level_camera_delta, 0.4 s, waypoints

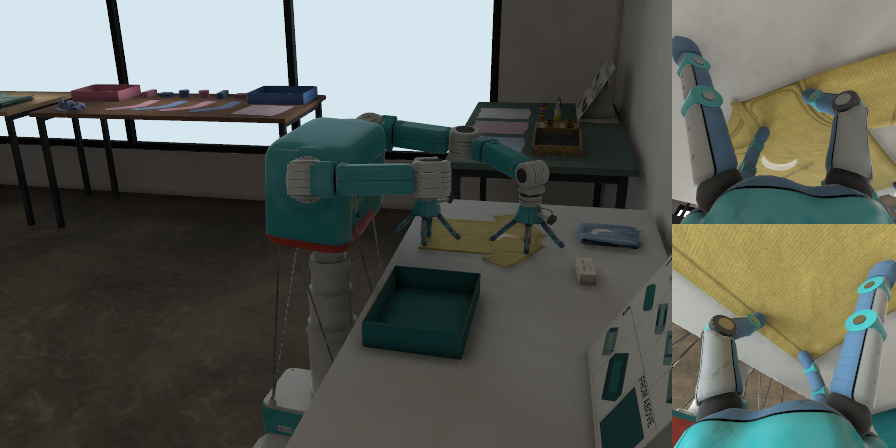R 239 765 1872, 0 100 0, -30 0 -95, 55, tips 0 -34 123, 93 0 111, 0 34 123, -96 0 109. L 515 764 1784, 0 100 1, -31 1 -95, 55, tips 0 35 123, 93 0 111, 0 -34 123, -97 0 108. Base. Camera 781, -1 35 94, 100 4 0

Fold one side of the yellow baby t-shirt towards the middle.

R500507500500500500501i503500497m500500500r499500500 L500508501500500500501t500500500i503500497m500500500r500500500 B500500500
